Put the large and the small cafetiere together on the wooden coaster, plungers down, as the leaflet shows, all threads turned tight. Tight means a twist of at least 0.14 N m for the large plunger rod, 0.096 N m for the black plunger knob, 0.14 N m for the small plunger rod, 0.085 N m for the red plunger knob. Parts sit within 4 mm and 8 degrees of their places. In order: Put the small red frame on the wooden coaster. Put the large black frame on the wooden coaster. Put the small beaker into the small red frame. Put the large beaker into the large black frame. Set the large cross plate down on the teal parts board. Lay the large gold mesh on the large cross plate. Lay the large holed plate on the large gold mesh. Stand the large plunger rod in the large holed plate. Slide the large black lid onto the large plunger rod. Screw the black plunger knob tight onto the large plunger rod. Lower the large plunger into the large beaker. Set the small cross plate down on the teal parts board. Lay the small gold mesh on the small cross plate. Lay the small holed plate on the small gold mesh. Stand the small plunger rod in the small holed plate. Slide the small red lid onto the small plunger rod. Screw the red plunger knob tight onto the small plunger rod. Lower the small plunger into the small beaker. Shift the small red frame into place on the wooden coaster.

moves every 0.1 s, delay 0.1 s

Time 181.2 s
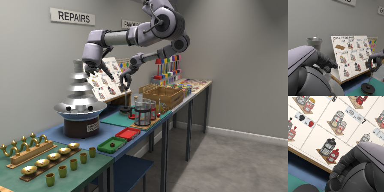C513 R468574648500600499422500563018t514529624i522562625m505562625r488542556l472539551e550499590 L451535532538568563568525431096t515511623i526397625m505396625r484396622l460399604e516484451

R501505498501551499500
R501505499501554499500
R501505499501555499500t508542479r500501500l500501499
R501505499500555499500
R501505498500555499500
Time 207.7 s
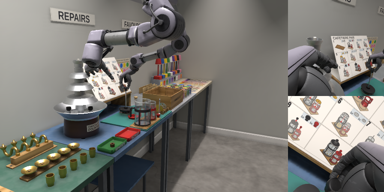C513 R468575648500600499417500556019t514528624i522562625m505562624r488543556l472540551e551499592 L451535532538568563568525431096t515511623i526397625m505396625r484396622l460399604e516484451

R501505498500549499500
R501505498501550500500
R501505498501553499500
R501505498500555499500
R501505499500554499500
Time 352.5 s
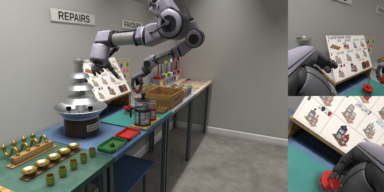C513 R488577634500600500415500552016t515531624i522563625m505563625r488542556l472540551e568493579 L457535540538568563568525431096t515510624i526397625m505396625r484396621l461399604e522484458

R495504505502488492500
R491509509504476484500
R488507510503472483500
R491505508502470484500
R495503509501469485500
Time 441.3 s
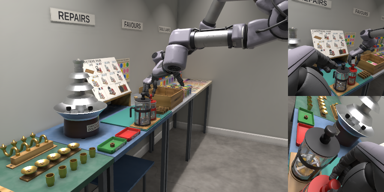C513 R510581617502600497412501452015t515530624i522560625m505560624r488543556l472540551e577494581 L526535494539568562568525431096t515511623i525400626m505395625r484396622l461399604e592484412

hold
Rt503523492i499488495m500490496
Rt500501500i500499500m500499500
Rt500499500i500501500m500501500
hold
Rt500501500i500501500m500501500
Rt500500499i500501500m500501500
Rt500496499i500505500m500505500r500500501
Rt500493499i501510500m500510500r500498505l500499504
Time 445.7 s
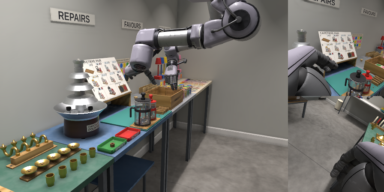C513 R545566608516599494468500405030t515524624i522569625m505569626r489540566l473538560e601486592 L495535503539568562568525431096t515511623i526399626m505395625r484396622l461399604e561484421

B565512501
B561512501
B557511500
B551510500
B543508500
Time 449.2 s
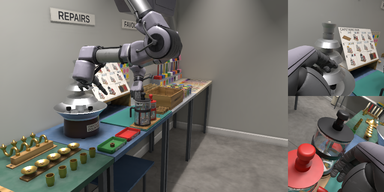C513 R495594622517598494468500405030t515524624i522569625m505569626r489540566l473538560e542508602 L446550517539568562568525431096t515511623i526398625m505395625r484396622l461399604e511499435

hold
R501509501500499500500
R502518501
R500520500
R500518500
R500510500
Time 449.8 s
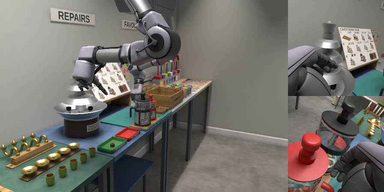C513 R495600622517598494469499405030t515524624i522569625m505569626r489540566l473538560e537510600 L446550517539568562568525431096t515511623i526398625m505395625r484396622l461399604e511499435

hold
hold
Rt500502500i500499500m500497500
Rt500506500i500495500m500494500
hold
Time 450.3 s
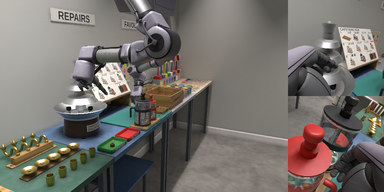C513 R495602622517598494469500405028t515525624i522569625m505568626r489540566l473538560e535511600 L446550517539568562568525431096t515511623i526398625m505395625r484396622l461399604e511499435

R500501500t500505500i500495500m500494500
Rt500504500i500495500m500494500
R500500500t500504500i500495500m500494500
Rt500504500i500495500m500494499
Rt500505500i500495500m500494499
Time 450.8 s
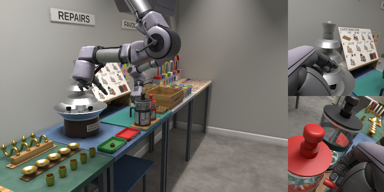C513 R495603622517598494469500405012t515532625i522561625m505558626r489540566l473538560e535511600 L446550517539568562568525431096t515511623i526398625m505395625r484396622l461399604e511499435

Rt500503500i500495500m500494500
Rt500500499i499495500m500499500
Rt500505498i500498499m500498498l500500499
Rt501511497i500498498m500497497r500500498l500500498
Rt501515496i500496498m500495497r500500497l500500497
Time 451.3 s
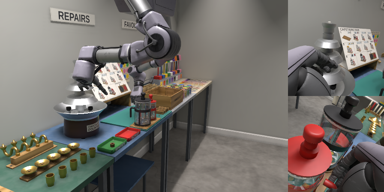C513 R495603622517598494469500405008t515533624i521557626m505556625r489540566l473538559e535511600 L446550517539568562568525431096t515511623i526398625m505395625r484396622l461399604e511499435

hold
Rt501512496i500494498r500500497l500500498
R501500503500504500500r500500497l500500498
R502500505500509500500l500500498
R503500507501511500500m500494497r500500497l500500498
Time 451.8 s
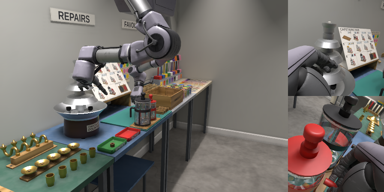C513 R495603623516598493465500406007t515535624i521557625m505556625r489540561l473538556e535511600 L446550517539568562568525431096t515511623i526398625m505395625r484396622l461399604e511499435

R502500506500510500500t501509498i500496499m500495498
R502500503500506500500t500503499i500499499m500498499r500500501l500500501
Rt500499500i500501500m500501500
hold
Rt500499500i500501500m500501500
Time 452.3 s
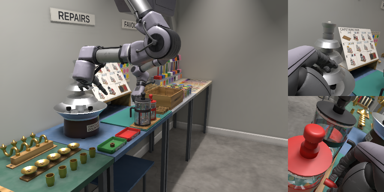C513 R496603625516598492454500411010t515533625i521559625m505557625r489540561l473538556e539509602 L446550517539568562568525431096t515511623i526398625m505395625r484396622l461399604e511499435

Ri500501500m500501500
R500500500t500497500i500503500m500503500
Rt500494500i501506500m500509500r500500501l500500501
Rt500492500i501509500m500511500r500500503l500500502
Rt500495500m500508500r500500504l500500503
hold
Ri500501500
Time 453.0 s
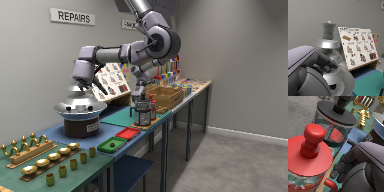C513 R496603625516598492454500411027t515526625i522567625m505568625r489540564l473538558e539509602 L446550517539568562568525431096t515511623i526398625m505395625r484396622l461399604e511499435

R500499500r500500501l500500501
R500492500
R500484500
R501480500
R500481500
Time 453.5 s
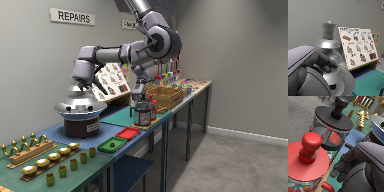C513 R496598625516598492454500411028t515525624i522569625m505569625r489540566l473538559e542507603 L446550517539568562568525431096t515511623i526398625m505395625r484396622l461399604e511499435

R500488500
hold
hold
hold
R510483502t500498500i500501500m500501500
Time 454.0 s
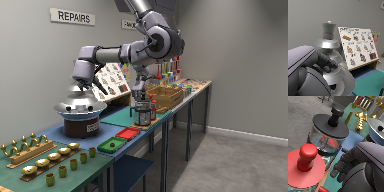C513 R496594625516598492454500411028t515525624i522569625m505569625r489540566l473538559e546505604 L446550517539568562568525431096t515511623i526398625m505395625r484396622l461399604e511499435

R520466503
R526459504t500495500i500505500m500505500
R522462501t500492500i501508500m500508500
R512477499t501490500i501510500m500510500
Rt500489500i501511500m500511500
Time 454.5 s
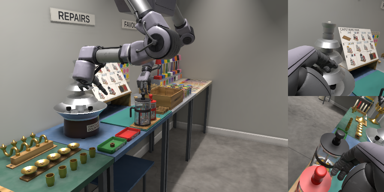C513 R506577625516598493454501411040t515519625i523575625m505575625r489540566l473538559e562488615 L446550517539568562568525431096t515511623i526398625m505395625r484396622l461399604e511499435

Rt500489500i501511500m500511500
R500500500t500490500i501510500m500510500
hold
hold
R499481501
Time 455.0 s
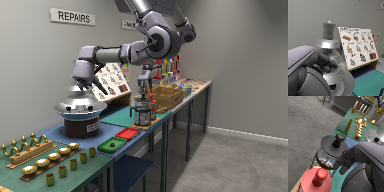C513 R506576625516598492454500411069t515505625i524589625m505589625r489540566l473538559e564485617 L446550517539568562568525431096t515511623i526398625m505395625r484396622l461399604e511499435

R500462501
R501459502
R500465500
R499471498
R500482499
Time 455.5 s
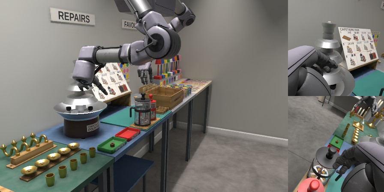C513 R506559625516598492454500411070t515504625i524589625m505590625r489540566l473538559e564460634 L446550517539568562568525431096t515511623i526398625m505395625r484396622l461399604e511499435

hold
hold
hold
hold
hold
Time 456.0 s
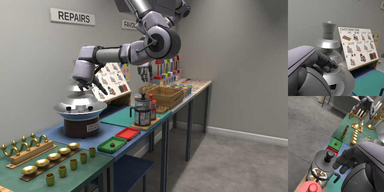C513 R506556625516598492454500411070t515504625i524589625m505590625r489540566l473538559e558448641 L446550517539568562568525431096t515511623i526398625m505395625r484396622l461399604e511499435

hold
hold
hold
hold
hold
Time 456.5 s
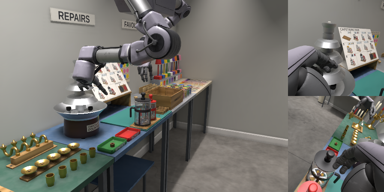C513 R506556625516598492454500411070t515504625i524589625m505590625r489540566l473538559e558448641 L446550517539568562568525431096t515511623i526398625m505395625r484396622l461399604e511499435

hold
